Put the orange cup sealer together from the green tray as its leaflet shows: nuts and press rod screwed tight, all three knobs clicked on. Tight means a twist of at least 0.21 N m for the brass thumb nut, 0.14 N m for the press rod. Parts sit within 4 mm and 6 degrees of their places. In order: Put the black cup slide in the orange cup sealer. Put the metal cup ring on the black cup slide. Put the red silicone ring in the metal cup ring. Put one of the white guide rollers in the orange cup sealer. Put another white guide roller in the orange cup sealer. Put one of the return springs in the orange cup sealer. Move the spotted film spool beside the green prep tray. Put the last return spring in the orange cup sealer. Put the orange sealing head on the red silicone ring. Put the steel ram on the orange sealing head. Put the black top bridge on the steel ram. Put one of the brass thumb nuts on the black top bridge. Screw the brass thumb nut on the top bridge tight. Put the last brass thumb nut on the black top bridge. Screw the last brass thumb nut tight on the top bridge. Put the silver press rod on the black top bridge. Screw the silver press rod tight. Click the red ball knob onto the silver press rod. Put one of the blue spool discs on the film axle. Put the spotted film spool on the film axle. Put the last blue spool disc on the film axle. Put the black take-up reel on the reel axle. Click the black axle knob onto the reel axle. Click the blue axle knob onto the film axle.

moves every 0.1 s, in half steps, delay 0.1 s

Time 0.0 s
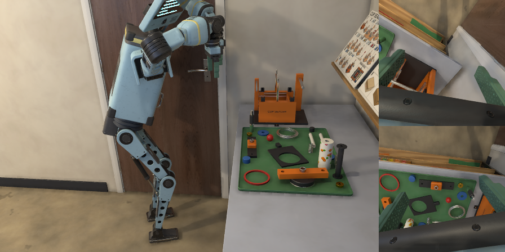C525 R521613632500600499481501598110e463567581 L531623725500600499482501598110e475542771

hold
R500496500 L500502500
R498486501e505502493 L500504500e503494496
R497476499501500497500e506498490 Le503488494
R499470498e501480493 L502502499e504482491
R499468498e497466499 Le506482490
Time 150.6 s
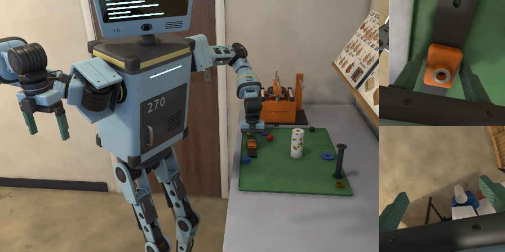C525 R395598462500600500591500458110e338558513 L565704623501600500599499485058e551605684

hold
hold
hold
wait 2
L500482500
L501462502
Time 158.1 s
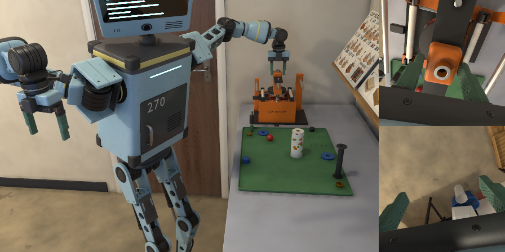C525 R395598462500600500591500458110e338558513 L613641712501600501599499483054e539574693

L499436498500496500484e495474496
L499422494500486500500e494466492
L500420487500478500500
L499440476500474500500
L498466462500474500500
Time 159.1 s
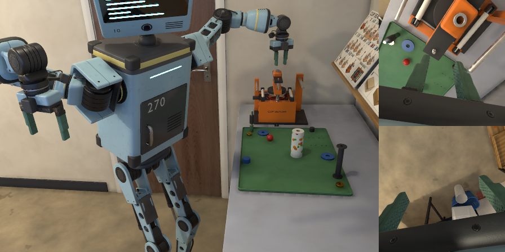C525 R395598462500600500591500458110e338558513 L613625694501600501597499525038e535563692

L499550437498464501500e511498492
L498550440500464500500
L499552442500464500500
L500554444499464498500
L499556446500464500500
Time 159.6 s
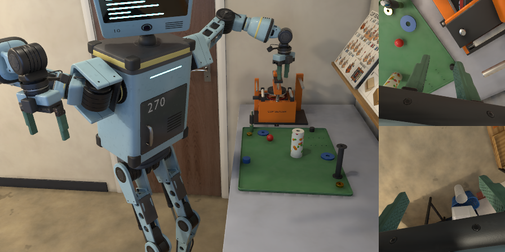C525 R395598462500600500591500458110e338558513 L612639677500600501583499556038e538563690

L498558449498468501500
L499556451500476500500
L498544462500486500500
L499528476
L501514488499498498500
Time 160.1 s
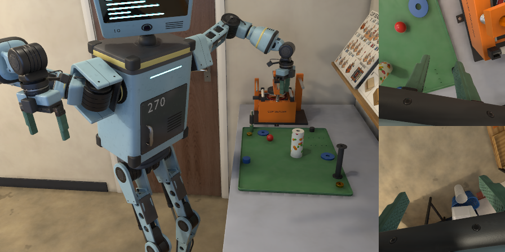C525 R395598462500600500591500458110e338558513 L612653665500600500568500573038e544569688

hold
hold
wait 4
L501500502
hold
hold
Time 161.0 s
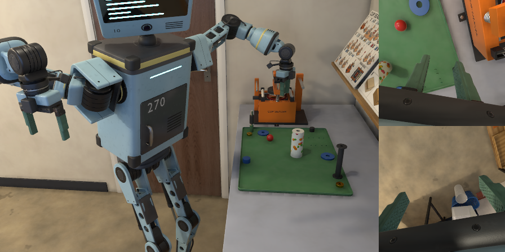C525 R395598462500600500591500458110e338558513 L612654664501600500568500574038e544570688

hold
B501499497
B503496487
B505493473
B507489459
B510485447
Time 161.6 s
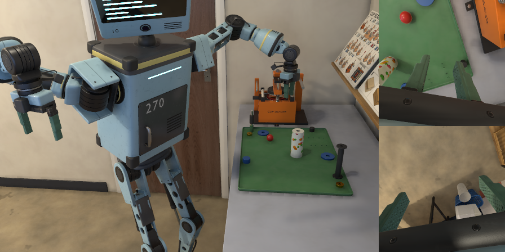C525 R388598463500600500588500453110e336558515 L616654653501600500572500570038e549570682

B512483438
B512481431
B512480428
B513480428
B513481431
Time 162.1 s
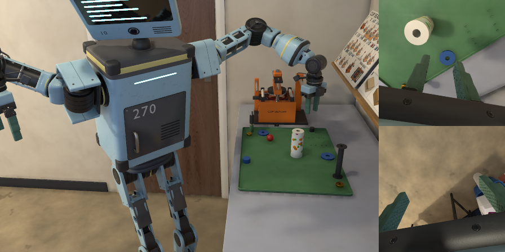C525 R359598470500600500574500432110e322558533 L627654597500600500587500550038e568570645

B511483436
B509485445
B508488456
B506492468
B503496482
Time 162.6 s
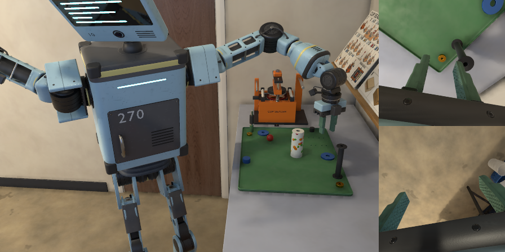C525 R336598483500600500557500418110e313558555 L625654548501600500596499529038e579570602

hold
hold
hold
hold
hold
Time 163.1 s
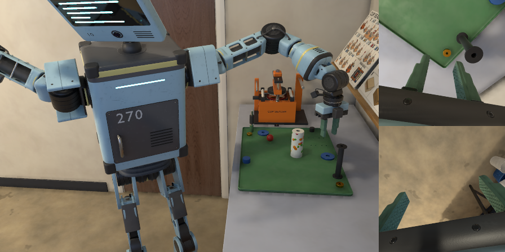C525 R335598484500600500556500417110e312558556 L625654546501600500596500529038e579570601

hold
L500500500
hold
hold
hold
L515494494
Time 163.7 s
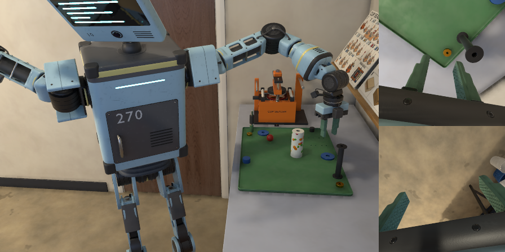C525 R335598484500600500556500417110e312558556 L625654546501600500596500529038e579570601

L531488486
L548484475
L555486467500498500500
L538504469500496500500
L511526474
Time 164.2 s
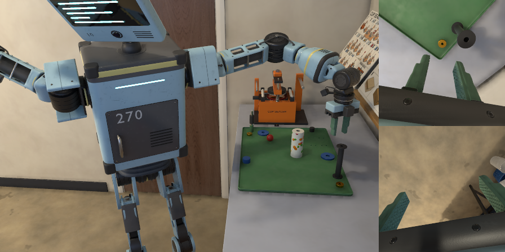C525 R335598484500600500556500417110e312558556 L634650541500600499596500529038e583581597

L490546481501496497500
L477562487
L485582492500496500500
L503598492500496500500
L515606490500496500500
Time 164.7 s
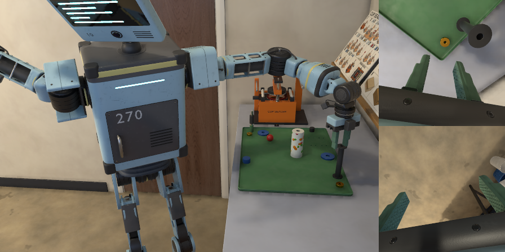C525 R335598484500600500556500417110e312558556 L633667536500600500594500533038e584600593

L519604488
L518594491
L519582492499500498500
L513560495
L505538497
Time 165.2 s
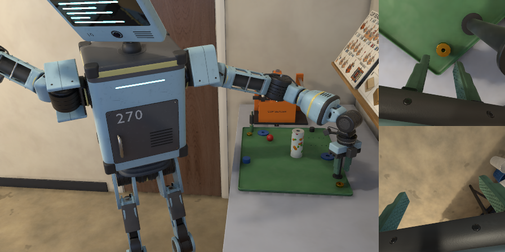C525 R335598484500600500556500417110e312558556 L637691534500600500594500535038e582618584

L503516501
hold
hold
L502500499
hold
